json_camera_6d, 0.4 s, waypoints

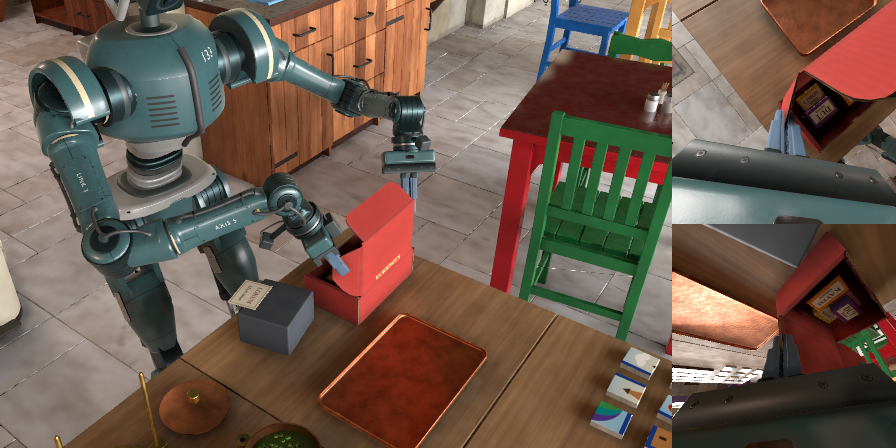R 10 82 1296, 50 64 58, -25 -54 81, 2. L 160 -38 1473, 4 100 6, -100 5 -5, 2. Base. Camera 942, 0 -83 -56
{"right": {"position": [0.010, 0.082, 1.296], "rotation": [-0.832, 0.544, 0.107, -0.248, -0.537, 0.806], "gripper": 0.002}, "left": {"position": [0.160, -0.038, 1.473], "rotation": [0.054, 0.062, -0.997, -0.998, 0.045, -0.051], "gripper": 0.002}, "base": [0.000, 0.000, 0.000]}

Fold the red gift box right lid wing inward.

{"right": {"position": [0.010, 0.068, 1.317], "rotation": [-0.835, 0.288, 0.468, 0.265, -0.535, 0.802], "gripper": 0.000}, "left": {"position": [0.135, -0.033, 1.464], "rotation": [0.484, -0.022, -0.875, -0.828, 0.310, -0.467], "gripper": 0.000}, "base": [0.000, 0.000, 0.000]}
